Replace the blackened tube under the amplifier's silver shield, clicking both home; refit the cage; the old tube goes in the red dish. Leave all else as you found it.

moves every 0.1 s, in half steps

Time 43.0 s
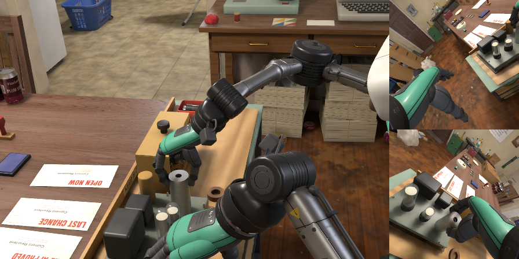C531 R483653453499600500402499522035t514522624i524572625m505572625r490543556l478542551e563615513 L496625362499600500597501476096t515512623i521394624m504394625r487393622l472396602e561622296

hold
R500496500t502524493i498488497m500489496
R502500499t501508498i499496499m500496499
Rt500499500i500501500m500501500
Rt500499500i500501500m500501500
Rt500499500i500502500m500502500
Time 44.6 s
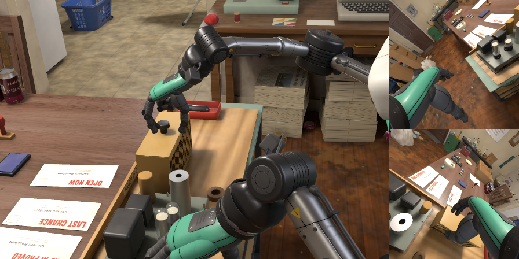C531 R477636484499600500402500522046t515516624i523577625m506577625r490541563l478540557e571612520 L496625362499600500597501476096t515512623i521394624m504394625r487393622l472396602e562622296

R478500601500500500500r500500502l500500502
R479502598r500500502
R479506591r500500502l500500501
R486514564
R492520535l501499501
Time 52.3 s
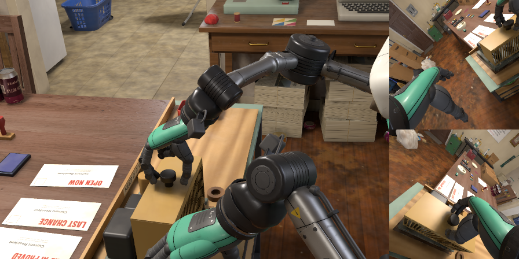C531 R479637437500600499403500525050t516515624i524580625m506580625r490541560l478540554e557605497 L496625362500600500597500476096t515512623i521394624m504394625r487393622l472396602e562621296

R518424519r500501503l500500503
R534430538r500500502l500500502
R551450556i500499500r500500502l500500502
R561470569l501499502
R566478573502500499500
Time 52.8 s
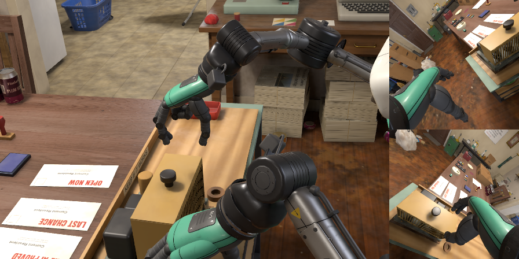C531 R490622448499600499403499525056t515511624i524582625m506582625r490541565l478539559e564600507 L496625362500600500597501476096t515512623i521394624m504394625r487393622l472396602e562621296

R565480571r500499501
R556484560
R544486548
R523492528
hold
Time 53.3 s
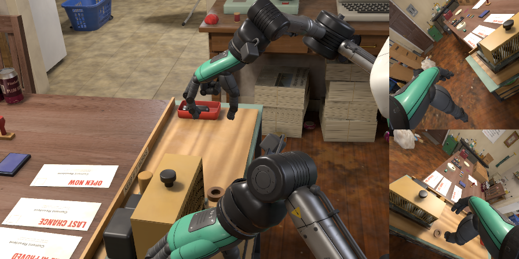C531 R503617462499600499403499525056t515511624i524582625m506582625r490540566l479539559e575601520 L496625362499600500597501476096t515512623i521394624m504394625r487393622l472396602e562621296

hold
hold
hold
hold
hold
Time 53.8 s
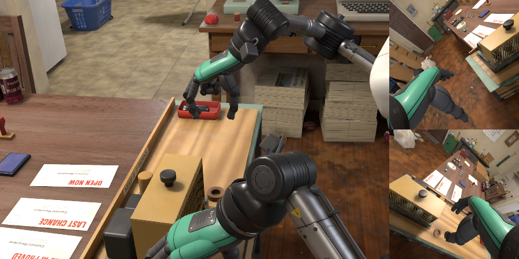C531 R503617462500600499403500525056t515511624i524582625m506582625r490540566l479539559e575601520 L496625362499600500597501476096t515512623i521394624m504394625r487393622l472396602e562621296

hold
hold
hold
hold
hold
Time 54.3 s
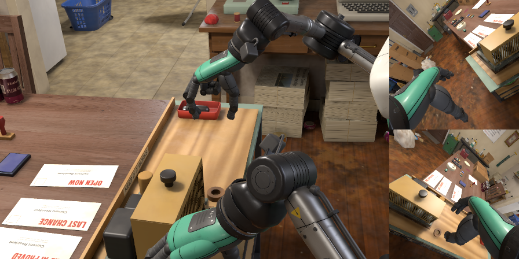C531 R503617462500600499403500525056t515511624i524582625m506582625r490540566l479539559e575601520 L496625362499600500597501476096t515512623i521394624m504394625r487393622l472396602e562621296

done
